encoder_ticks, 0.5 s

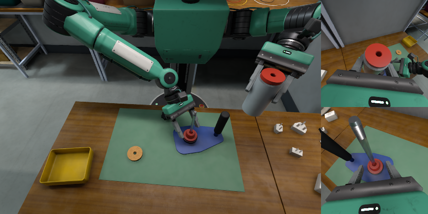R joints 121 24 -126 120 -127 36 81, 574 10 62, 53 45 -72, 64 -77 0, 68. L joints 130 58 -104 121 87 -50 -142, 587 176 289, 69 -45 -57, -54 -84 1, 58. Torso joints 540. Base. Camera 910 -55 621, -61 -7 -79, -8 100 -3
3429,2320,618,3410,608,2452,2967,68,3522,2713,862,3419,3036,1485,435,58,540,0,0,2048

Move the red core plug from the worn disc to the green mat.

3399,2305,620,3386,581,2453,2977,69,3523,2714,862,3421,3035,1485,436,52,540,0,0,2048
